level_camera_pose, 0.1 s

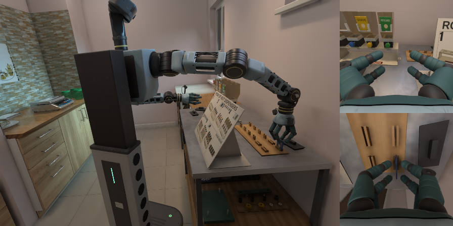R 505 428 786, -5 100 0, 100 5 2, 18, tips 19 -17 131, 19 17 131, -19 17 131, -19 -17 131. L 186 297 1197, 99 14 5, 5 0 -100, 48, tips 19 32 115, 19 -32 115, -19 -32 115, -19 32 115. Base. Camera 494, -3 30 95, 100 9 0
R626607447495600500600505502018t500500500i500500500m500500500r500500500 L546574549599514505505500400048t500500500i500500500m500500500r500500500 B500500500

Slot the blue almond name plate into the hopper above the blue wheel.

R626608447495600500600505502018 L546574549599514505505500400047t500501501i500500499
